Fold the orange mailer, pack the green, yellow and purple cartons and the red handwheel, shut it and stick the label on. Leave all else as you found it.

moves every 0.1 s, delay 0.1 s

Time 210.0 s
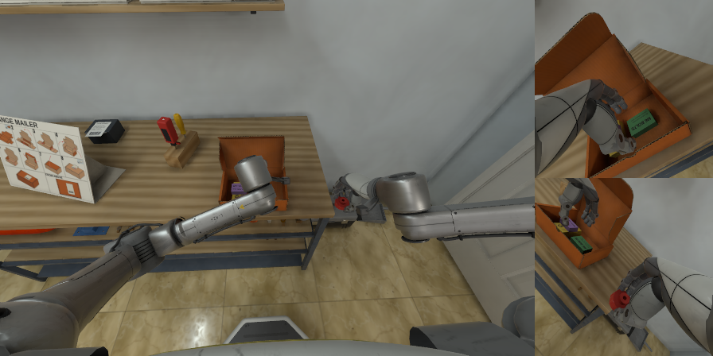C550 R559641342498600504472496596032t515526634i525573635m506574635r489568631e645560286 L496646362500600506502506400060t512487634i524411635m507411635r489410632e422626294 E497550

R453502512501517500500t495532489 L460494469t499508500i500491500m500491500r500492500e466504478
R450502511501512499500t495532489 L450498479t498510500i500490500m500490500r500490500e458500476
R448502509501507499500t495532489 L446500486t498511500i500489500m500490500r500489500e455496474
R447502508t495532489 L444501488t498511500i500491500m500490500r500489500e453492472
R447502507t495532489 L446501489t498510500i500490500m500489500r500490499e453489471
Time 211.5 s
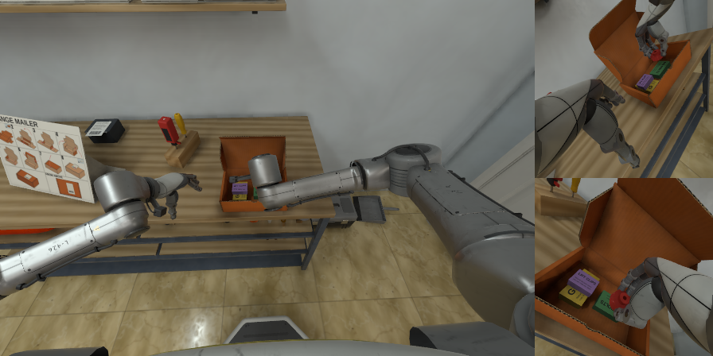C550 R496652371501600505497495600032t515526634i525573635m506574635r489568631e584588328 L436643344503600506458507410104t509510633i524392636m507387636r489387631e361598256 E497550

R503533505t495532489 L500499499500501500500
R503522501t495532489
R503510499t495532489
Rt495532489
Rt495532489
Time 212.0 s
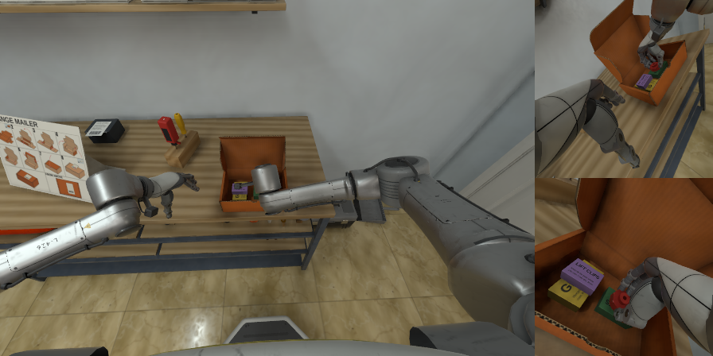C550 R496667375500600505497495600032t515526634i525573635m506574635r489568631e581595325 L434643344503600506455507411104t509510633i524392636m507387636r489387631e359596255 E497550

Rt495532489
Rt495532489
Rt495532489
Rt495532489 L502499499
Rt495532489 L503499499
Rt495532489
Rt495532489
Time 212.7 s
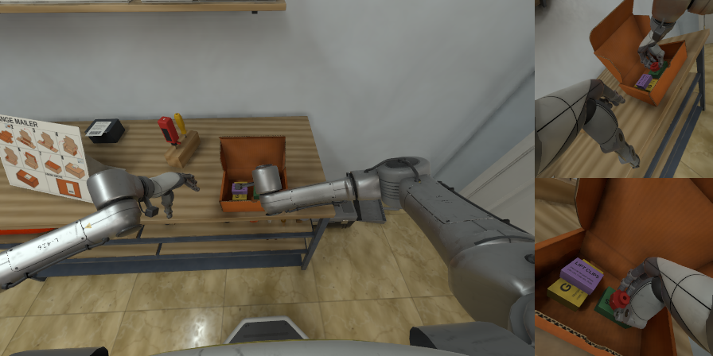C550 R497667375500600505497495600032t515526634i525573635m506574635r489568631e582596325 L434643344503600506455507411104t509510633i524392636m507387636r489387631e359596255 E497550

Rt494532489
R501499500t497530491m500490497
Rt497515496i499490497m500495498
R501499499t500501500i500501500m500500501
Rt500500499m500501500r500501500
hold
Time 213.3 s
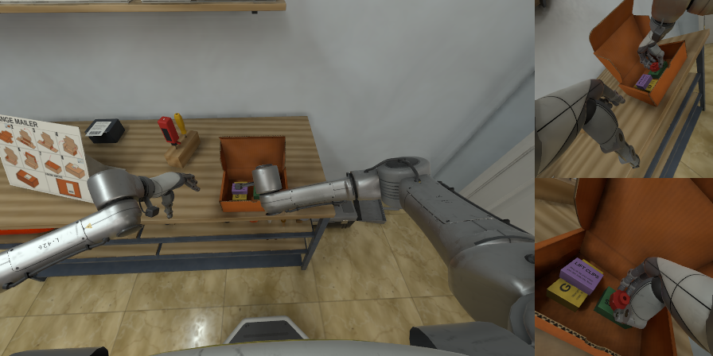C550 R497667375500600505497495600035t514524634i526575636m506575636r489568631e582596325 L435643344503600506455507411104t509510633i524392636m507387636r489387631e360596255 E497550

Rt500500499i500501500m500501499r500502500
Rt500499500m500502500r500502500
Rt499496501i500505500m500505500r500506500
Rt499493501i499508500m500508500r500511500
Ri499508500m500508500r500512500
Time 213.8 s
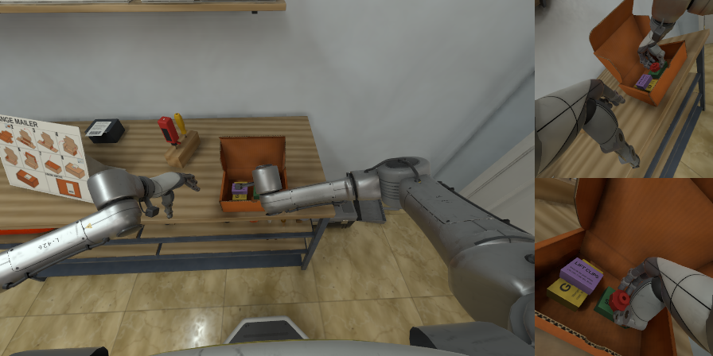C550 R497667375500600505497495600042t514521634i526579636m506579636r489573631e582596325 L435643344503600506455507411104t509510633i524392636m507387636r489387631e360596255 E497550

Rr500510500
Rr500506500
hold
hold
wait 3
R501491499
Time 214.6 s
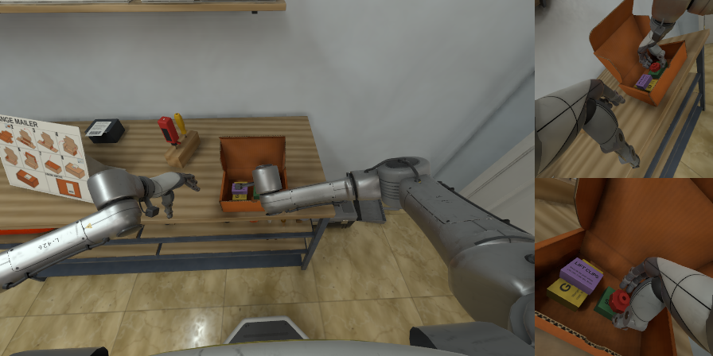C550 R497667375500600505497495600053t513516634i525585636m506585636r489586631e582596325 L435643344503600506455507411104t509510633i524392636m507387636r489387631e360596255 E497550

R501479498
R501467495e504483508
R501460490e505479509
R499461480e504484506
R496469467t500501500i500499500m500499500e501491503
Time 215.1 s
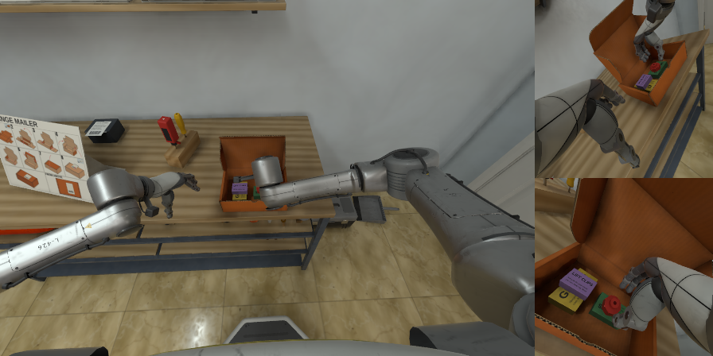C550 R497654374500600506497494600053t513516634i525585636m506585636r489586631e584589327 L435643344503600506455507411104t509510633i524392636m507387636r489387631e359596255 E497550

R493476459t501505500i500496500m500496500r500496500e496497502
R490479457t500506500i500497500m500498500e491500503
R488481461t501516498i499491499m500496499e487501503
R488483467t500501500i500499500m500498500e485501503
R491488478r500499500
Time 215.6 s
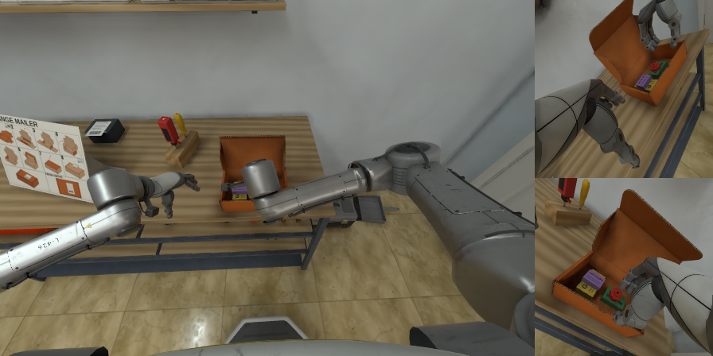C550 R492640353499600506497494600037t515527633i524578635m506581635r489582631e581588329 L435643344503600506455507411104t509510633i524392636m507387636r489387631e360596255 E497550

R497495490
hold
hold
hold
R501499498
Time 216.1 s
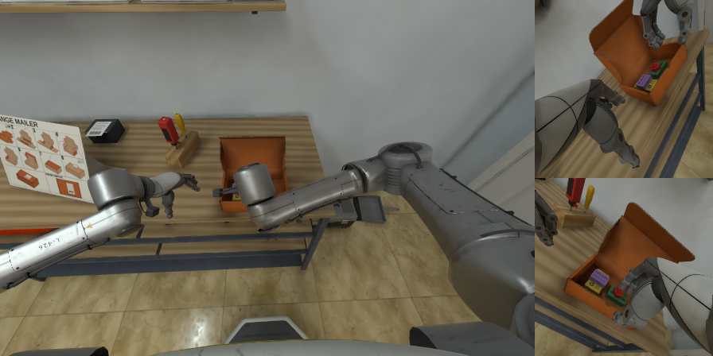C550 R490638349500600505497495600044t514521634i525581636m506581635r489581631e580588329 L435643344503600506455507411104t509510633i524392636m507387636r489387631e360596255 E497550

hold
hold
R500497499 L501499501501501500500
R497483498 L501499508503507498500
R493468498 L499499517505513496500
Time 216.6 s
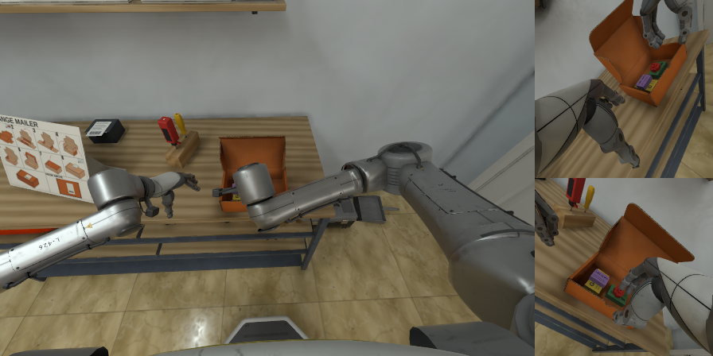C550 R490637349500600505497495600044t514521634i525581636m506581635r489581631e580588329 L435643345504600507453508412104t509510633i524392636m507387636r489387631e360596255 E497550

R490456499e486478511 L497499522506516494500
R488450502e484468514 L497499522506517494500
R486448508e483450517 L498499522507517494500
R484450514501500500500e485436517 L499499522507517493500
R484453521502500500500e485445511 L499500522506516493500
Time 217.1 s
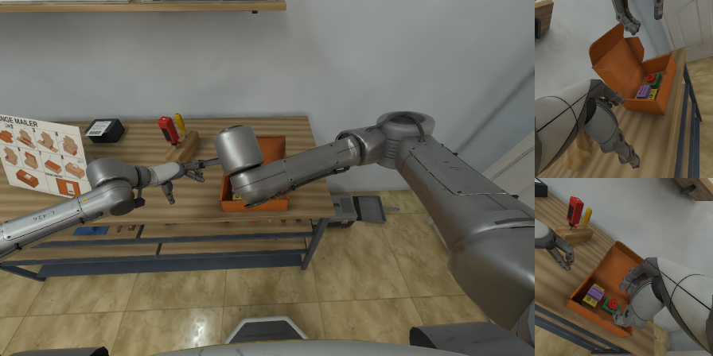C550 R483613351500600506497494600044t514521634i525581636m506581635r489581631e573573335 L434643357517597515431522431104t509510633i524392636m507387635r489387631e357586262 E497550

R484458528503500500500e486462506 L500500522506515494500e504477529
R486469537e489478503 L502500519503510493500
R488481545e489486502 L504501515498504491500
R491490550e490493501 L504500512492498490500
R493496552 L504501510489494489500
